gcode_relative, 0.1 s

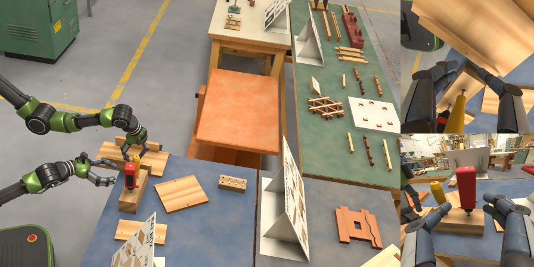R 550 -172 957, 94 -30 -18, -31 -95 0, 58, tips 0 -38 145, 12 36 146, -12 36 146. L 661 -31 891, -12 0 -99, 99 4 -12, 34, tips 0 27 145, 12 -25 146, -12 -25 147. Base. Camera 427 -1297 2108, 30 71 -64, 95 -31 9

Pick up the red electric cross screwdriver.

T1 G91 G1 X0.0 Y0.0 Z0.0 A0.0 B0.0 C0.0 S58.1
